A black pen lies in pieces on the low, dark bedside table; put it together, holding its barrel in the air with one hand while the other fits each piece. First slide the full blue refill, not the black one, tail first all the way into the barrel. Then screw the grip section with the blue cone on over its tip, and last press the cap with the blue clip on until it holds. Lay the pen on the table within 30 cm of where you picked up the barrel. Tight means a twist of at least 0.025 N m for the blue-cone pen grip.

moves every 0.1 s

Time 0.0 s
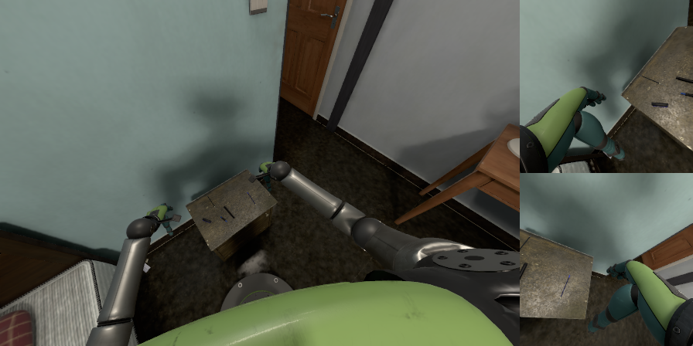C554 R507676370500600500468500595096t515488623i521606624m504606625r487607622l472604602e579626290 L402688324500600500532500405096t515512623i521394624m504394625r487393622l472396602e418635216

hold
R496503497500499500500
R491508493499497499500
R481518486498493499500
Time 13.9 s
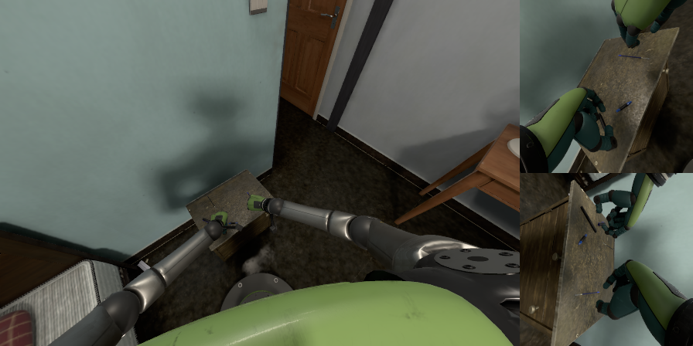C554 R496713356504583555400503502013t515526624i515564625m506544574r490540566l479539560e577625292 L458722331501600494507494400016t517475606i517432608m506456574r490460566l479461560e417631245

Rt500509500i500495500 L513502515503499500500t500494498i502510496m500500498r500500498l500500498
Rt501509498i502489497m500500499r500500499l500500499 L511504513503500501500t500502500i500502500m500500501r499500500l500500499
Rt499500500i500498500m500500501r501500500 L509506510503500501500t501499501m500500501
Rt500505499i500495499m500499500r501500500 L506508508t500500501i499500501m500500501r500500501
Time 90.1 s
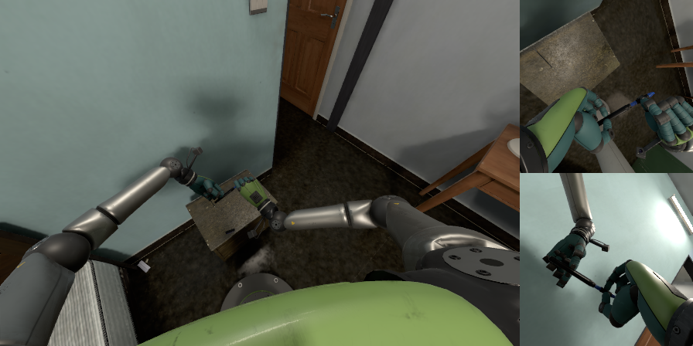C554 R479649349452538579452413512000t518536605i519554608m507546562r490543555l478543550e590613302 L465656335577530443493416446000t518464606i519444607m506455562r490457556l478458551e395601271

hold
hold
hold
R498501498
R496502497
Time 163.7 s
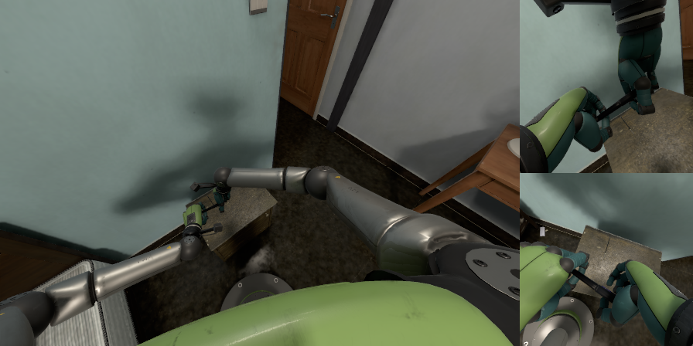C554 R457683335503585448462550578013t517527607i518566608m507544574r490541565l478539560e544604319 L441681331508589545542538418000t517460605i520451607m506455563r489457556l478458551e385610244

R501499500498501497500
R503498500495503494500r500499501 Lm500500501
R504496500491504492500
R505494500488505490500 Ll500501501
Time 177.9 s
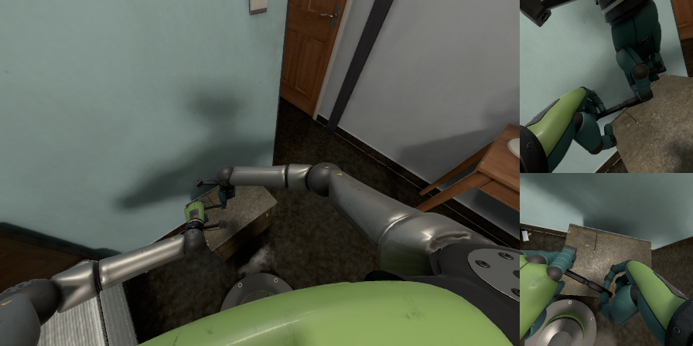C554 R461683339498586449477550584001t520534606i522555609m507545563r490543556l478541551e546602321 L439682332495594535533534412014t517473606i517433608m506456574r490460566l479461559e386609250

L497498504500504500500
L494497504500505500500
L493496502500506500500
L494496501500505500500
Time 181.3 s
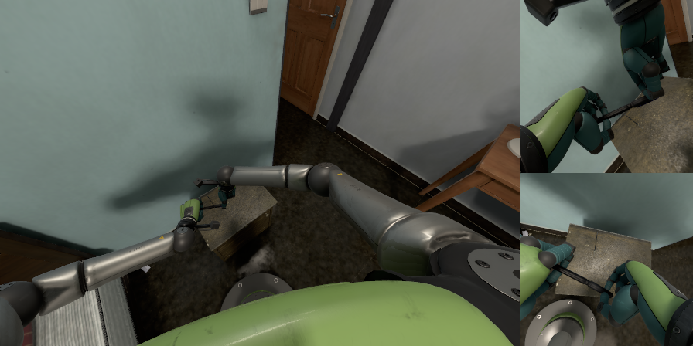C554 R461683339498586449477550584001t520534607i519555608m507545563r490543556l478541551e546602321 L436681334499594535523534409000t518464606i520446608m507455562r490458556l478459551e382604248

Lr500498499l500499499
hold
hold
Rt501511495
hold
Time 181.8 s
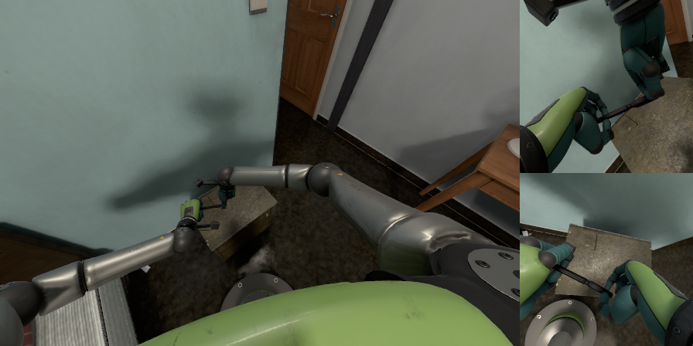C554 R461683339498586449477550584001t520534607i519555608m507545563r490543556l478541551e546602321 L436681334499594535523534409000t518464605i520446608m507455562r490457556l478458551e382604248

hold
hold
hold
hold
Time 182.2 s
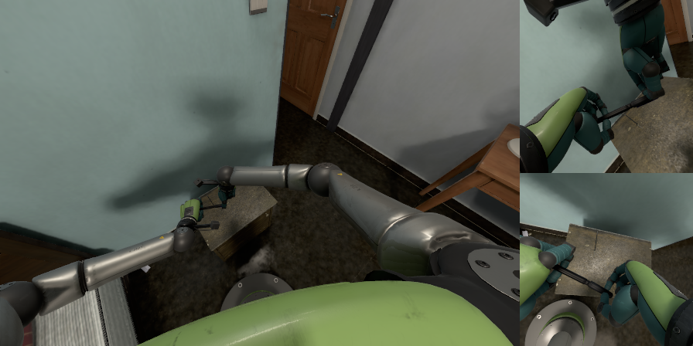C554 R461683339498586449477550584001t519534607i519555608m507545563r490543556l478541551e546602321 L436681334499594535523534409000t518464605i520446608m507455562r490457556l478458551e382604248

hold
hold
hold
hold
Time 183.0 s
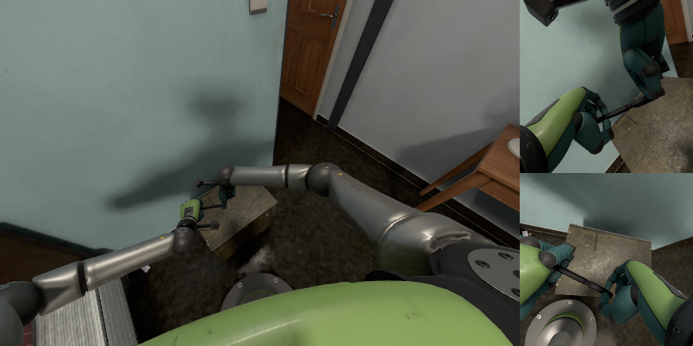C554 R461683339498586449477550584001t519534607i519555608m507545563r490543556l478541551e546602321 L436681334499594535523534409000t518464605i520446608m507455562r490457556l478458551e382604248

Lt499500500i500501500
Lt499501500i500499500
Lt500501500i501498500
Lt500502500i500498499
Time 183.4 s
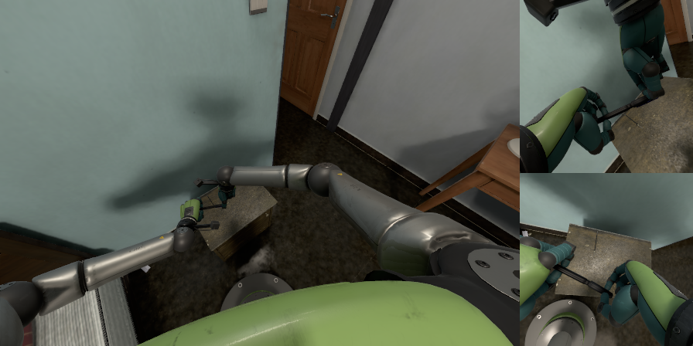C554 R461683339498586449477550584001t519534607i519555608m507545563r490543556l478541551e546602321 L436681334499594535523534409002t518466606i520443609m507455562r490457556l478458551e382604248

Lt500503499i500497499
Rt500510495 Lt500507500i499492499m500501505r500501502l500501501
Lt500505500i498493499m500501506r500502506l501502505
Lt500501501i498496500m500500506r500502504l500502504
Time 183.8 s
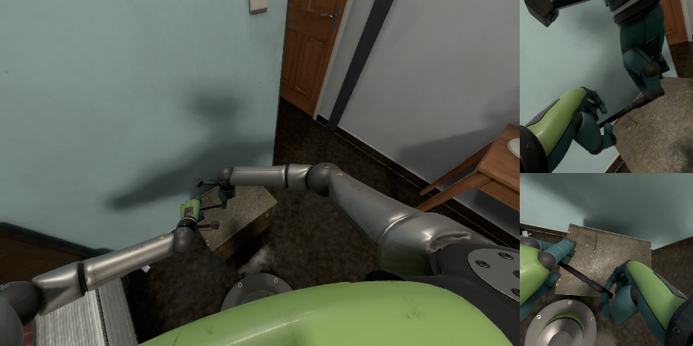C554 R461683339498586449477550584001t519534607i519555608m507545563r490543556l478541551e546602321 L436681334499594535523534409011t517472606i518436607m507456567r490458559l478460553e382604248

Lm499500506r500501507l501502506
Lm499500505r500501505
Lm500501505r500501505l501501504
L500499500m500500502r500500502
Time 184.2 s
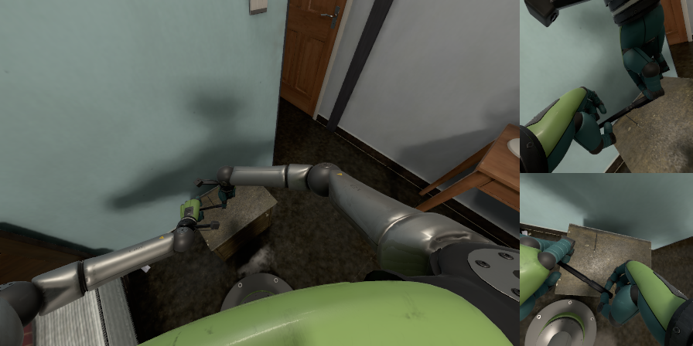C554 R461683339498586449477550584001t519534607i519555608m507545563r490543556l478541551e546602321 L436681334499594535523534409009t518470606i518436608m506456573r490460565l479461559e382604248

L500498499m500500502r500500501
hold
hold
hold
L499502501501501497500
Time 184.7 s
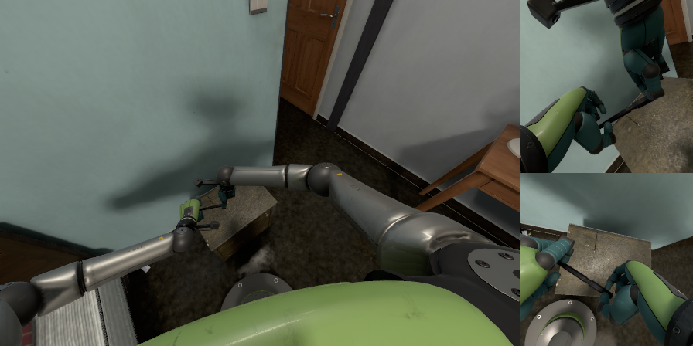C554 R461683339498586449477550584001t519534607i519555608m507545563r490543556l478541551e546602321 L436680333499594535523534409009t518470606i518436608m506456574r490460566l479461559e381604248

L499505502501503495500
L498507502502504494500
L499507503502504493500
L499506502501503494500
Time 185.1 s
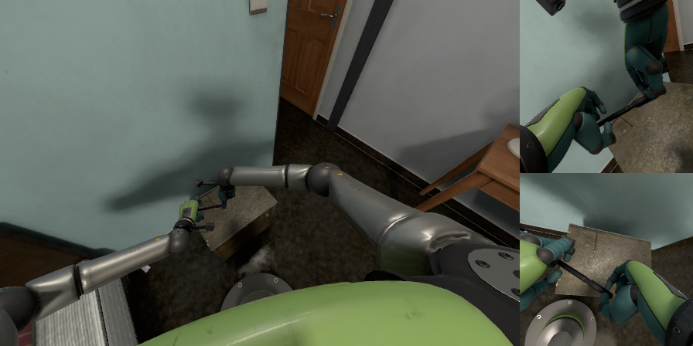C554 R461683339498586449477550584001t519534607i519555608m507545563r490543556l478541551e546602321 L436683335509592537522535409009t518470606i518436608m506456574r490460566l479461559e380604246

L500504501500502496500
L500502500500501498500
hold
hold
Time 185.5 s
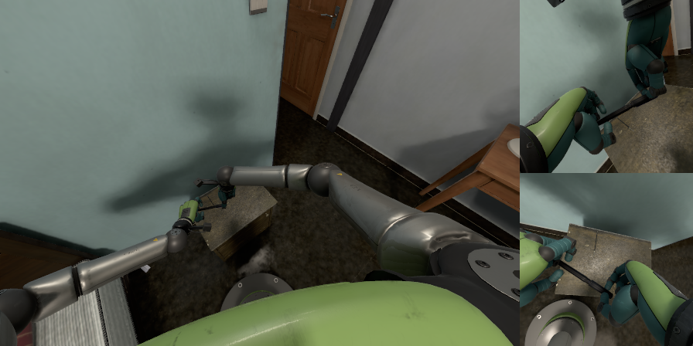C554 R461683339498586449477550584001t519534607i519555608m507545563r490543556l478541551e546602321 L436684335513592537521534408009t518470606i518436608m506456574r490460566l479461559e380604245

Lt500498500i500503500
Lt500495500i501505500
L500499500
Li501505500
Li500505500
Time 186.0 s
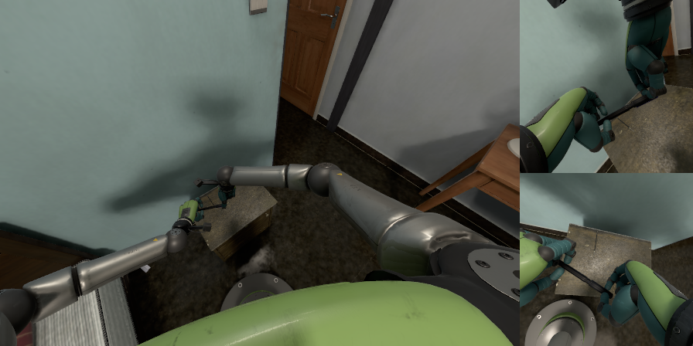C554 R461683339498586449477550584001t519534607i519555608m507545563r490543556l478541551e546602321 L436683335513592537521534408002t518466606i518440608m506456574r490460566l479461559e380604245

Lt500499500i500505500
Rt498510495i502489492 Lt500498500i500505500
Lt500499500i500501500
Lt500500498i500502498m500500499
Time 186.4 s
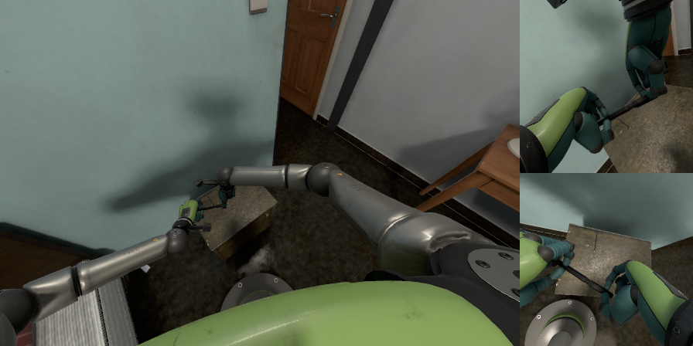C554 R461684339498586449477550584001t518534607i521555608m507545563r490543556l478541551e546602321 L436683335513592537521534408000t517465607i518444609m506456574r490460566l479461559e380604245

Lt501497497i501504497m500500497r500500497l500499498
Ll501500497
Lt501496498i501504498m500500497r500500497
Lm500500497r500500497l501499497
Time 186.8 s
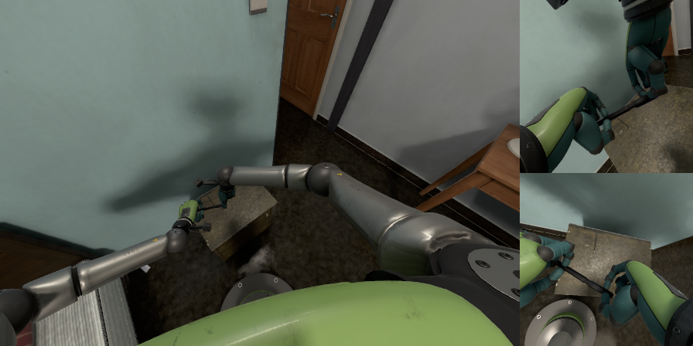C554 R461684339499586449477550584001t518534606i521555609m507545563r490543556l478541551e546602321 L436683335513592537521534408000t518465606i519445607m506456571r490460563l479461557e380604245

Lm500500497r500500497l501500497
Lm500500497
Lm500500497r500500497l500500498
hold
Lt499496499m500500497r500499497l500499498
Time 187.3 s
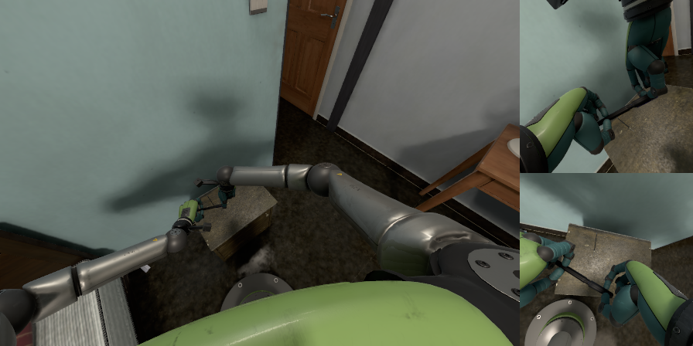C554 R461684339499586449477550584001t518534606i521555609m507545563r490543556l478541551e546602321 L436683335513592537521534408000t518465605i519445607m506456567r491460559l479461553e380604245

hold
Rt501510495 Lt500496499m500500497r499499498l500499499
hold
hold
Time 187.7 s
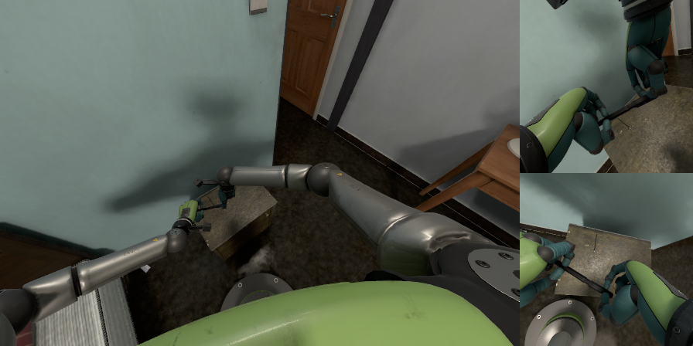C554 R461684339499586449477550584001t519534606i521555609m507545563r490543556l478541551e546602321 L436683335513592537521534408000t518465606i519445608m506456563r490459557l479459552e380604245

R500499500500501499500t500512494i500486490 Lt501492496i501507496m500499500r500498500l500499500
R499499500501501497500t501513493 Lt501488493i502512493
R498499499501501496500i501486489 Lt501486493
R497499499501501496500i502486490 Li503513492r500499499
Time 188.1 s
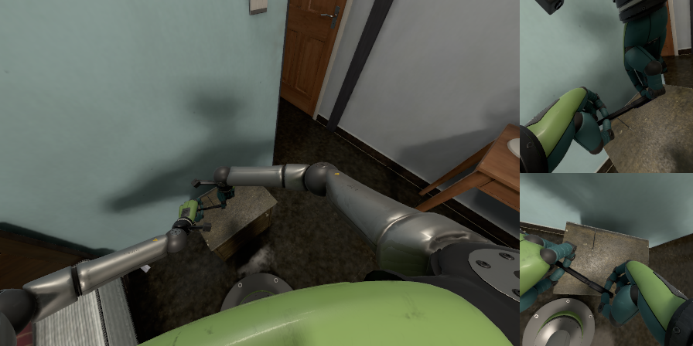C554 R460683339501586449481550585000t518534606i519555608m507545563r490543556l478541551e544602321 L436683335513592537521534408000t518464606i519445608m506455564r490457557l478459552e380604245

R496499499 Lm500500499
R496500499 Li503514491l500500499
R496500499
R497500499
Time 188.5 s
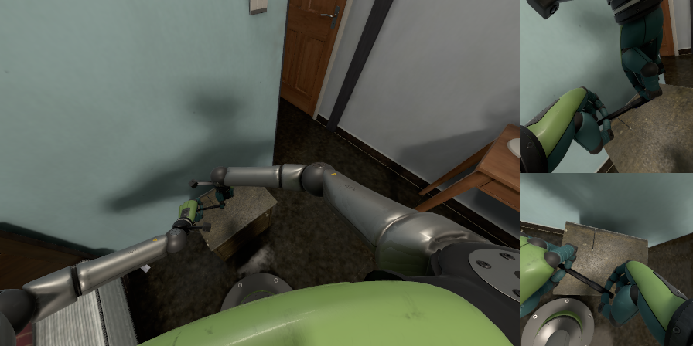C554 R459683339502587450482550585000t518534606i519555608m507545563r490543556l478541551e541601321 L436683335513592537521534409000t517464606i519445608m506455563r490457556l478459551e380604245

L501500500
hold
hold
R498500500
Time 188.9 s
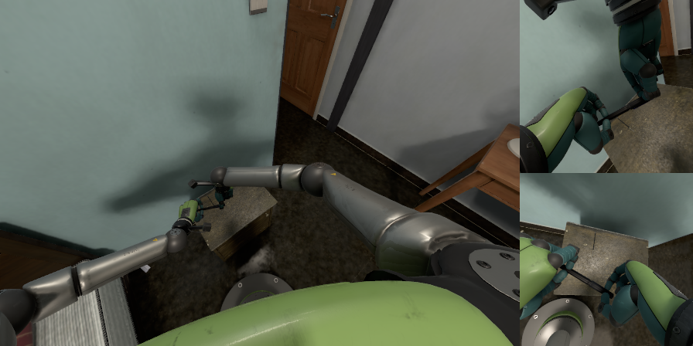C554 R459683338502587450482550585000t518534606i519555608m507545563r490543556l478541551e541601321 L436683335513592537521534408000t517464606i519445608m506455563r490457556l478459551e380604245

R497501500
R496501499
R494500498
R493500498
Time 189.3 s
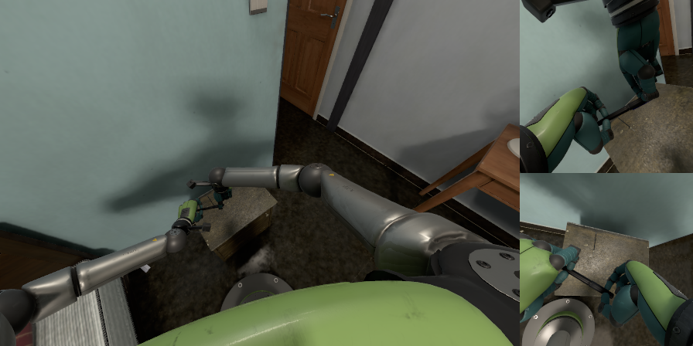C554 R457683338502587450482550585000t518534606i519555608m507545563r490543556l478541551e539602320 L435684335512592537522534409000t517464606i519445608m506455563r490457556l478459551e380604245

R492500498
R492500498
R493499498
R494499498
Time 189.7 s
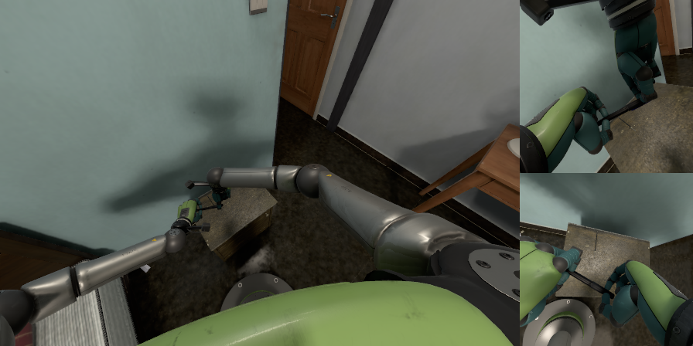C554 R456684338502587450482550585001t517534606i519555608m507545563r490543556l478541551e538602320 L435684335512592537522534409000t515464606i519445608m506455563r490457556l478459551e380604245

hold
Lt505487493
hold
Lt505486492
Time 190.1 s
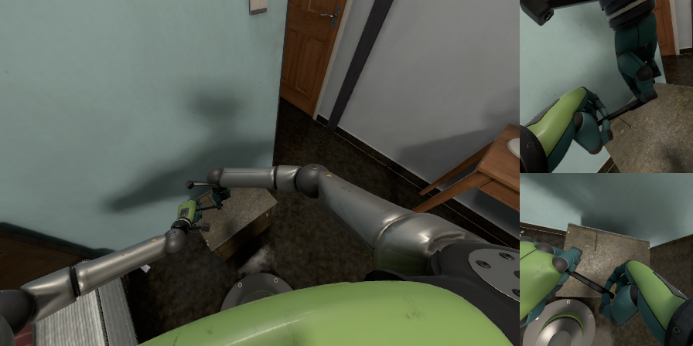C554 R456684338502587450482550585001t517534606i519555608m507545563r490543556l478541551e537602320 L435684335512592537522534409000t516464606i519445608m506455563r490457556l478459551e380604245

R495499498t503514493i504485489 Lt505485492i503514490
R494499497
R492499497t503515493 Li503515490
R490499496
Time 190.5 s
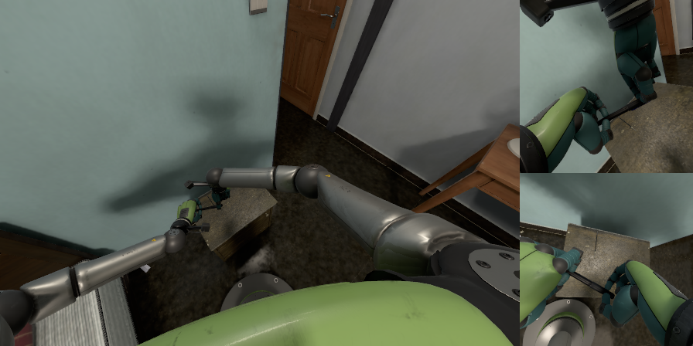C554 R455684338503587450483550585001t516534606i519555608m507545563r490543556l478541551e537602319 L434684335512592537522534409000t516464606i519445608m506455563r490457556l478459551e380604245

R490499496
R492499497
hold
R494498497
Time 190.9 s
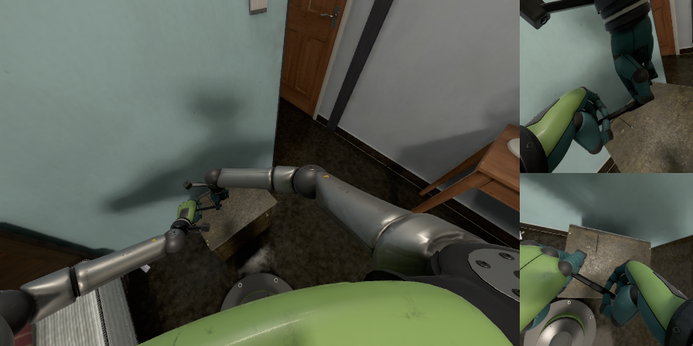C554 R454684338502587450482550585000t515535606i519555608m507545563r490543556l478541551e536602319 L434684335512592537522534409000t516464606i519445608m506455563r490457556l478459551e380604245

hold
hold
Rt505517491i504483487 Lt505483490i503517488
R494499498t506519489i505481485 Lt506481488i504518486
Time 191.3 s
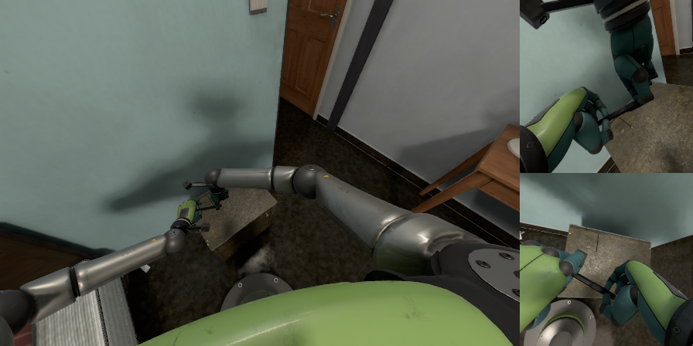C554 R454684338502587450482550585000t515535606i519555608m507545563r490543556l478541551e535602319 L434684335512592537522534409000t516464606i519445608m506455563r490457556l478459551e380604245

R493499497 Lt506480488i504519486
R492499497
R491499496
R491499496
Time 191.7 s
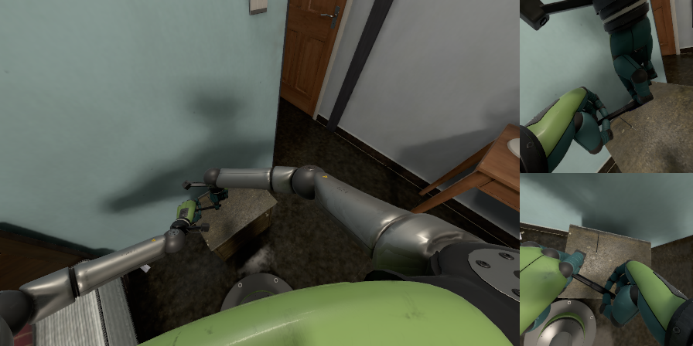C554 R453684338503587450483550585000t515535606i519555608m507545563r490543556l478541551e535602319 L434684335512592537522534409000t516464606i519445608m506455563r490457556l478459551e380603244

R491498496
R491498496
hold
hold
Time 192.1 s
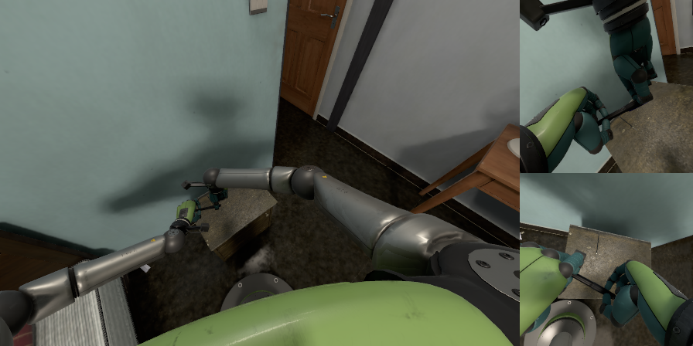C554 R453684338503587450483550585000t515535606i519555608m507545563r490543556l478541551e534602319 L433684334512592537522534409000t516464606i519445608m506455563r490457556l478459551e380603244

Rt507521487i505480483 Lt507479486i505520484
R491498495t507522486i505479482 Lt507478486
R489499495 Li506521483
R489499495t507522487
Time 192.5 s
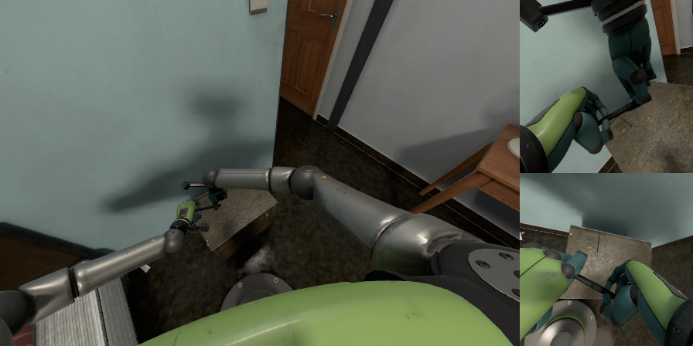C554 R452684338503587450483550585000t515535606i519555608m507545563r490543556l478541551e533602318 L433684334512592537522534409000t516464606i519445608m506455563r490457556l478459551e379603244

R490498495
R490498496t505522485i505479484 Lt504478485i505521483
hold
hold
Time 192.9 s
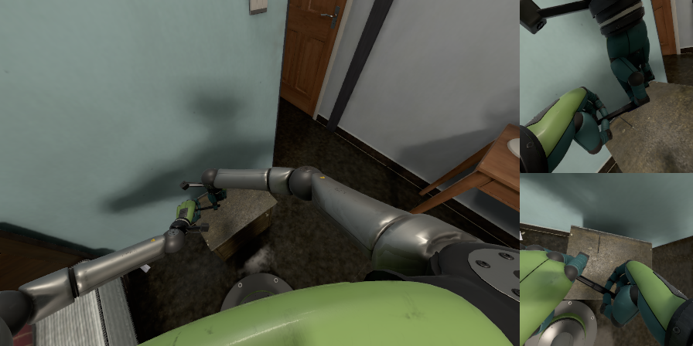C554 R451684338503587450483550585000t515535606i519555608m507545563r490543556l478541551e532602318 L433684335512592537522534409000t515463606i519445608m506455563r490457556l478459551e380603244

hold
R494498496
R497497497
R500497498e503497503
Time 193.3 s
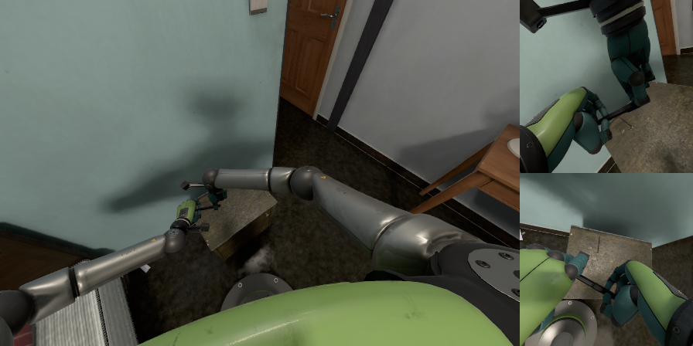C554 R452684337502587450483550585000t515536606i519555608m507545563r490543556l478541551e533602318 L434684335512592537522534409000t514463606i519445608m506455563r490457556l478459551e380603244

R503498499e505496504
R505498500
R507498500
R506499501
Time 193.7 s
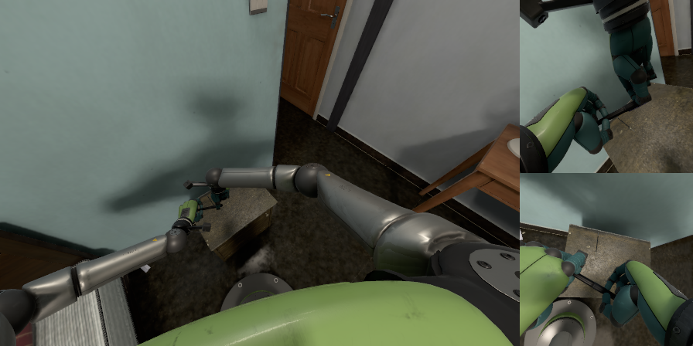C554 R455684338502587450482550585000t516535606i519555608m507545563r490543556l478541551e537601320 L436683335513592537521534409000t516463606i519445608m506455563r490457556l478459551e380604245

R505499501
hold
hold
hold
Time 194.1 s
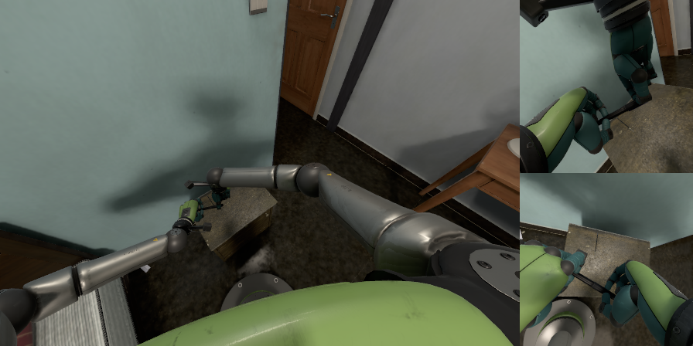C554 R455683338502587450482550585000t517535606i519554608m507545563r490543556l478541551e538601320 L436683335513592537521534408000t516463606i519445608m506455563r490457556l478459551e380604245

Rt503517489i504484489 Lt504480487i505520485
Rt501506497i501494497 Lt504482488i504518486
Rt500499500i500501500 Lt503483490i504517488
Rt500499500 Lt503484490i504516489
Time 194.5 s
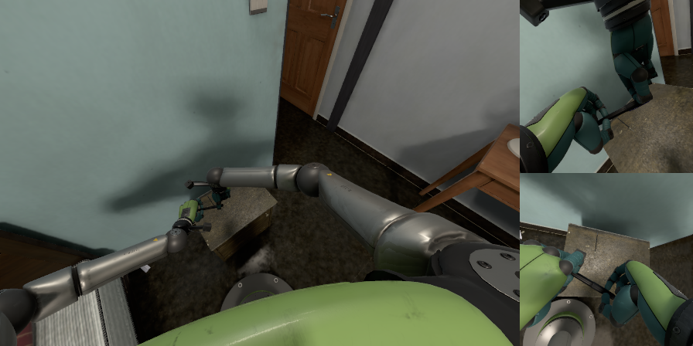C554 R456683338502587450482550585001t517534607i519556608m507545563r490543556l478541551e538601320 L436683335513592537521534408000t517463606i519445608m506455563r490457556l478459551e380604245

Rt500498500i500502500 Lt502485491i503515490
Rt500497499i500502499 Lt502486491
Rt500494499i499507499m500499502r500499501l500499501 Lt502486492
Rt499489499i498512499m500499505r500499502l501498503 Li503514491
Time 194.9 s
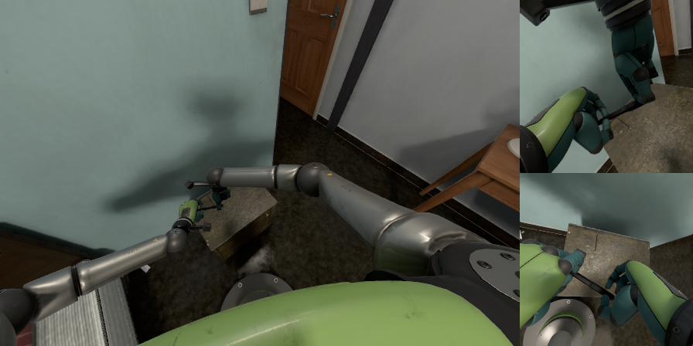C554 R456683338502587450482550585008t517529606i518561608m507544564r490542556l478541551e538601320 L436683335513592537521534408000t517464606i519445608m506455563r490457556l478459551e380604245

Rt499489500i498513500m500498507r500498506l500498505 Lt502487492
Rt500494500m499499507r500499504
Rt500499500m499500506
Rr500498503l501500502
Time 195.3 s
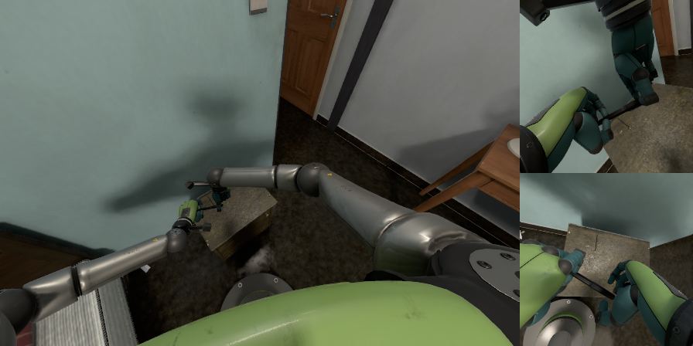C554 R456683338502587450482550585021t517521606i517571608m506543572r490541561l478539556e538601320 L436683335513592537521534408000t517464606i519445608m506455563r490457556l478459551e380604245

Rr500498503
Rm500500501r500499503
Rt500500501r500500502l500500502
hold
